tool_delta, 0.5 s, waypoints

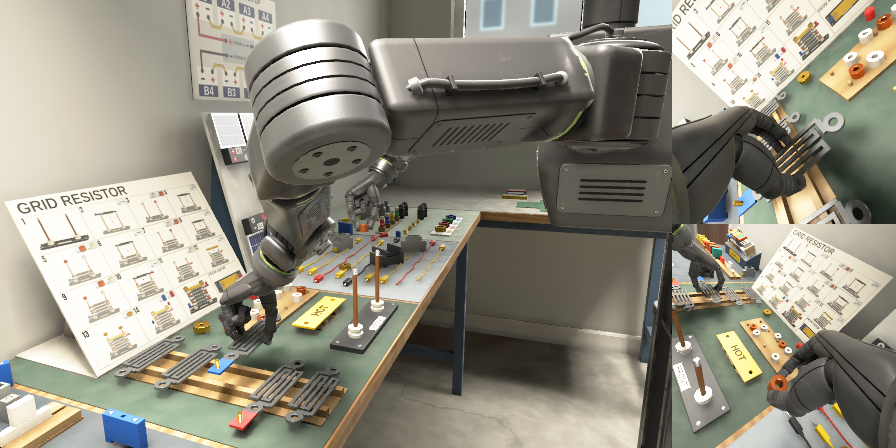R 52 221 982, 4 94 -34, -99 0 -12, 7, tips 13 25 104, 13 52 105, 6 38 53, -8 34 48, -18 34 44. L -132 314 665, 0 100 0, 92 0 -40, 34, tips 13 -15 105, 20 -62 105, 5 -62 105, -8 -33 51, -18 -33 45. Base. Camera 378, 0 22 98, 100 2 0

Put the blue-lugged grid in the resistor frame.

R499500499500500500493t501513496i502488496m500500500r500500500l500500500 L605548431500498500485t502475493i499514497m500513496r500499498l500499498 B500500500
